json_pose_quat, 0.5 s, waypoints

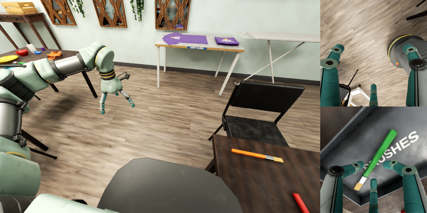R 230 -755 38, 0 0 -100, -38 92 0, 52, tips 0 -34 146, 30 17 146, -29 17 147. L 492 319 135, 0 0 -100, 0 -100 0, 142, tips 0 82 147, 71 -41 147, -71 -41 147. Base. Camera 104 15 535, 70 15 -70, 20 -98 0
{"right": {"position": [0.230, -0.755, 0.038], "rotation": [0.000, 0.195, -0.981, -0.001], "gripper": 0.052, "thumb": [0.000, -0.034, 0.146], "index": [0.030, 0.017, 0.146], "middle": [-0.029, 0.017, 0.147]}, "left": {"position": [0.492, 0.319, 0.135], "rotation": [0.000, 1.000, 0.000, -0.001], "gripper": 0.142, "thumb": [0.000, 0.082, 0.147], "index": [0.071, -0.041, 0.147], "middle": [-0.071, -0.041, 0.147]}, "base": [0.000, 0.000, 0.000]}

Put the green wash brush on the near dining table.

{"right": {"position": [0.230, -0.755, 0.024], "rotation": [0.000, 0.192, -0.981, -0.001]}, "left": {"position": [0.492, 0.318, 0.135]}}
